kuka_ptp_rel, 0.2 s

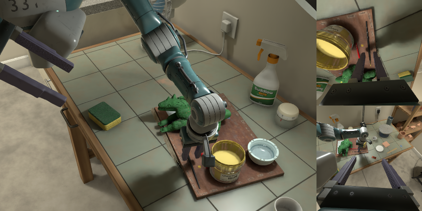R joints 49 35 -33 143 -109 89 22, 284 -10 386, 33 67 -66, 89 -46 -3, 80. L joints 27 19 -20 63 22 -102 169, 297 271 46, -29 10 -95, -32 -95 0, 24. Torso joints 643. Camera 729 -96 690, -65 40 -64, 52 85 0

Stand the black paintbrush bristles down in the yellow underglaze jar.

L: PTP_REL {A1 -0.29, A2 -0.18, A3 -0.05, A4 -0.71, A5 -0.19, A6 0.93, A7 -0.11}
